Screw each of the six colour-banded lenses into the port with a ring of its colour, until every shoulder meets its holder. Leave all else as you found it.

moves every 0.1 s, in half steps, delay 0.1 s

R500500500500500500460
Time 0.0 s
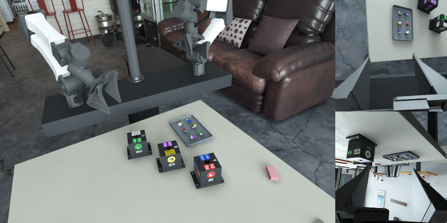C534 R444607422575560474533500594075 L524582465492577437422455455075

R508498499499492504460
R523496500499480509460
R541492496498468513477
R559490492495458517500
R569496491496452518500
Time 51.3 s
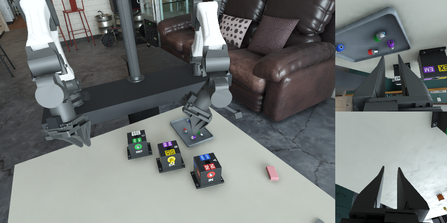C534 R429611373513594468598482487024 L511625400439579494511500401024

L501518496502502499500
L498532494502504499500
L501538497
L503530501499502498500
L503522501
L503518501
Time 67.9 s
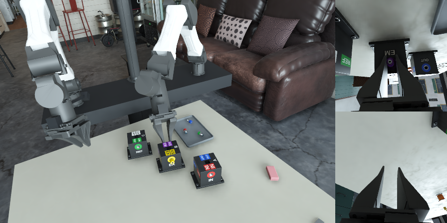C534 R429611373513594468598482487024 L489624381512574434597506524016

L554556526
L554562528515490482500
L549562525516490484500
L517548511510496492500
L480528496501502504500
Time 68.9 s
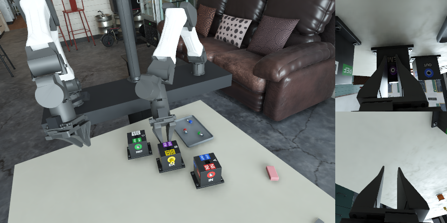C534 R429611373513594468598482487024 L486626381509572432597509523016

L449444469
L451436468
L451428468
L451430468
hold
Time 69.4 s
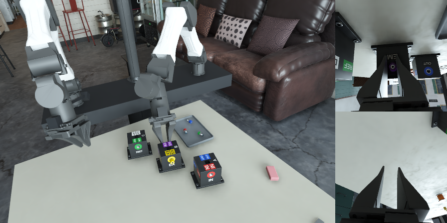C534 R429611373513594468598482487024 L486624381509574433597508523016

hold
hold
L474430498488502508508
L498428530498496501500
L522446562503486501500
L544486584510474505500
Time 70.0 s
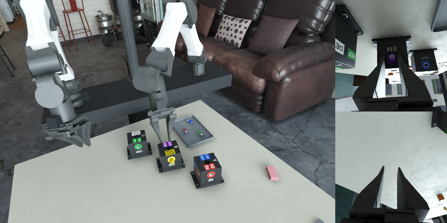C534 R429611373513594468598482487024 L487618384511574434597507524024

L556522605517468507500
L560536610519468506500
L569532612517464505500
L567520602512464504500
L557516584508468504500
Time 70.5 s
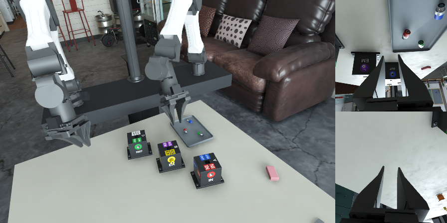C534 R429611373513594468598482487024 L500620408523582447587507548024

L544520565507476502500
L528526545504484501500
L516526528504492501500
L509516514502496499500
hold
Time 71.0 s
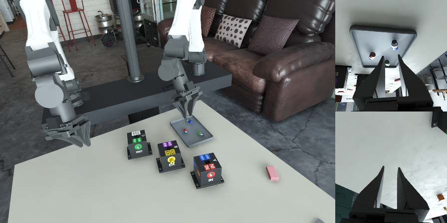C534 R429611373513594468598482487024 L509626423530585457577505564024

hold
hold
L506512500
L509522501501498502500
L509528501
L504528501
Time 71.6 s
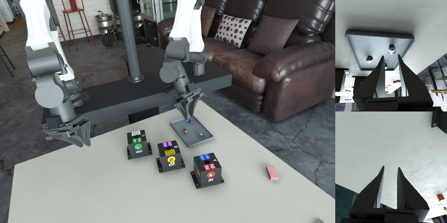C534 R429611373513594468598482487024 L510629423530585457576506564024

L503524501
L503518501
hold
L501506502
hold
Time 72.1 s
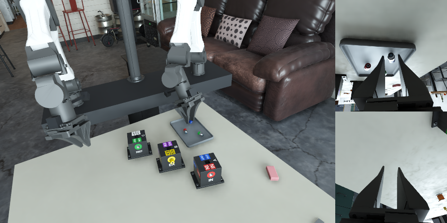C534 R429611373513594468598482487024 L510632423530585457576506564024

hold
L503506501502500499476
hold
hold
L501506502
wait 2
L500496500501500502500
L497486499
L497486499500490500500
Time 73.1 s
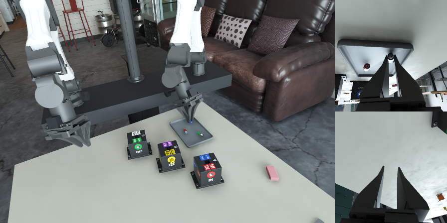C534 R429611373513594468598482487024 L510632423530585457576506565011

L501490497499474498500
L501494497500454500500
L499498498500440500500
L502500499502432499500
L503502503502432499500
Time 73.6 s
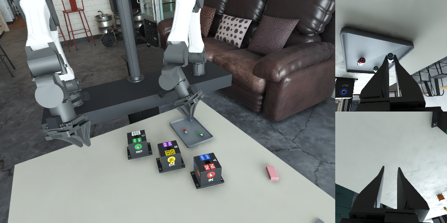C534 R429611373513594468598482487024 L510630423540586468555505583011

L503506503502440499500
L503510503502452499500
L500512500502472499500
L497512499
L497510499501498502500
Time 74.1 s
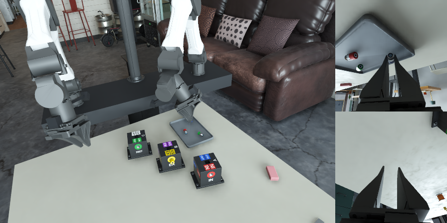C534 R429611373513594468598482487024 L511632424550586490513504599011

L498508501501500502516
hold
hold
hold
hold
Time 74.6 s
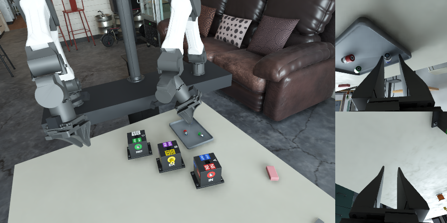C534 R429611373513594468598482487024 L511633424550586491512504599027

L498506501
L498502501
L499484498499498503500
L497470497
L496470495
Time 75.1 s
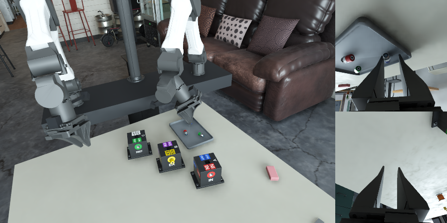C534 R429611373513594468598482487024 L511632424550586491512503599027

hold
hold
hold
L493488505508514506497
L492484513520530510500
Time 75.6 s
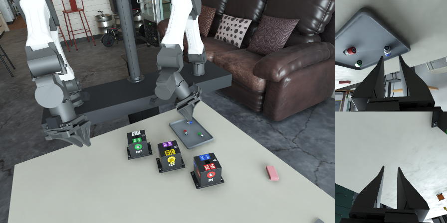C534 R429611373513594468598482487024 L511629424550586491513503599025

L490486520533546516500
L492492526541556520500
L494494525540564524500
L496498525538566525500
L499498522535568526500
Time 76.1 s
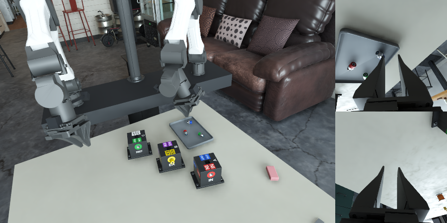C534 R429611373513594468598482487024 L509626429536593498551483585024

L502498518531570527500
L505496513525570529500
L506496511521570531500
L509494507518570532500
L510494505514572533500
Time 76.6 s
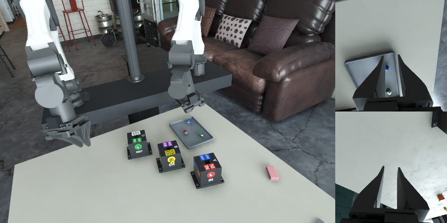C534 R429611373513594468598482487024 L510625433512599507595487529024

L511496502508572535500
L511498500504570535500
L511498496498572537500
L510498492494570536500
L509498490489570536500
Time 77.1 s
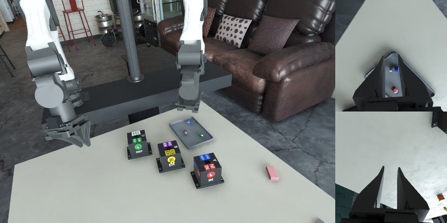C534 R429611373513594468598482487024 L513625433487599511593516468024

L507498491485570537500
L504498488479568537500
L501498485475568538500
L496496482473566537500
L493498481468564537500
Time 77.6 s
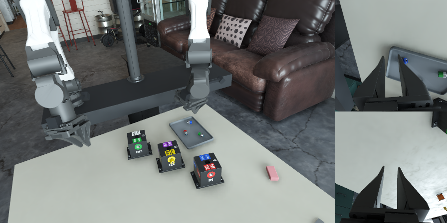C534 R429611373513594468598482487024 L514625431466593512556530423024

L491498480464560536500
L488496479461558535500
L488496479464550530500
L490498482468540524500
L492504490478526516500
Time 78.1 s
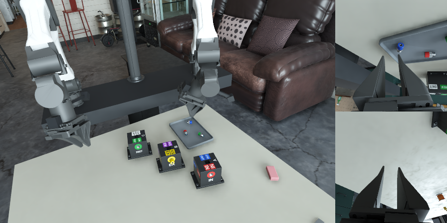C534 R429611373513594468598482487024 L512625426445583509502512401024

L495508493487516511500
hold
L499504498
hold
hold
L499506496500504500500
